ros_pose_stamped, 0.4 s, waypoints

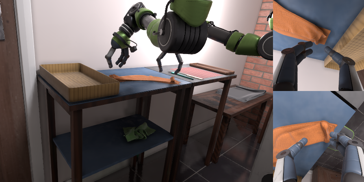R 451 -127 840, -1 -1 -100, -83 -55 2, 60, tips 0 -39 146, 12 38 146, -12 38 146. L 554 128 863, 36 -4 -93, -13 99 -9, 30, tips 0 24 145, 12 -23 146, -12 -23 146. Base. Camera -157 603 1026, 72 -62 -32, -63 -77 9
right_pose: {position: {x: 0.4514, y: -0.1273, z: 0.8402}, orientation: {x: 0.881, y: -0.472, z: -0.004, w: 0.008}}
right_gripper: {position: 0.0596}
right_thumb: {thumb_x: 0.0000, thumb_y: -0.0391, thumb_z: 0.1455}
right_index: {index_x: 0.0115, index_y: 0.0376, index_z: 0.1464}
right_middle: {middle_x: -0.0115, middle_y: 0.0376, middle_z: 0.1465}
left_pose: {position: {x: 0.5539, y: 0.1278, z: 0.8625}, orientation: {x: -0.073, y: 0.980, z: -0.035, w: 0.182}}
left_gripper: {position: 0.0304}
left_thumb: {thumb_x: 0.0000, thumb_y: 0.0243, thumb_z: 0.1454}
left_index: {index_x: 0.0115, index_y: -0.0234, index_z: 0.1464}
left_middle: {middle_x: -0.0115, middle_y: -0.0229, middle_z: 0.1463}
base: {forward: 0.0000, left: 0.0000, turn_left: 0.000}

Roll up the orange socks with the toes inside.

right_pose: {position: {x: 0.4828, y: -0.1061, z: 0.8445}, orientation: {x: 0.881, y: -0.472, z: -0.004, w: 0.008}}
right_gripper: {position: 0.0592}
right_thumb: {thumb_x: 0.0000, thumb_y: -0.0387, thumb_z: 0.1456}
right_index: {index_x: 0.0115, index_y: 0.0380, index_z: 0.1463}
right_middle: {middle_x: -0.0115, middle_y: 0.0376, middle_z: 0.1466}
left_pose: {position: {x: 0.5418, y: 0.1179, z: 0.8814}, orientation: {x: -0.118, y: 0.974, z: -0.023, w: 0.191}}
left_gripper: {position: 0.0305}
left_thumb: {thumb_x: 0.0000, thumb_y: 0.0246, thumb_z: 0.1450}
left_index: {index_x: 0.0115, index_y: -0.0236, index_z: 0.1461}
left_middle: {middle_x: -0.0115, middle_y: -0.0233, middle_z: 0.1462}
base: {forward: 0.0002, left: -0.0001, turn_left: 0.000}
